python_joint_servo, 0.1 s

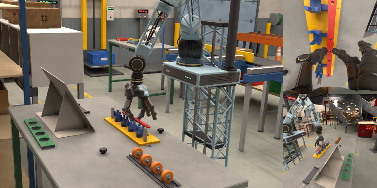R joints -48 38 -31 131 53 23 152, 506 175 69, 1 0 -100, -100 -1 -1, 12, tips 0 -19 175, 30 95 176, 0 16 178, -30 95 176. Torso joints 607. Base. Camera 1298 1668 645, -47 -85 -26, -88 47 3
arm.servo_j([-0.844, 0.665, -0.541, 2.285, 0.929, 0.410, 2.647])
arm.gripper.move(0.012)
arm.move_thumb(0.000, -0.019, 0.175)
arm.move_index(0.030, 0.095, 0.176)
arm.move_middle(0.000, 0.016, 0.178)
arm.move_ring(-0.030, 0.095, 0.176)
torso.move(0.607)
base.move(0.000, 0.000, 0.000)

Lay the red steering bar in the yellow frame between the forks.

arm.servo_j([-0.834, 0.665, -0.538, 2.283, 0.929, 0.417, 2.640])
arm.gripper.move(0.000)
arm.move_thumb(0.000, -0.001, 0.168)
arm.move_middle(0.000, -0.013, 0.164)
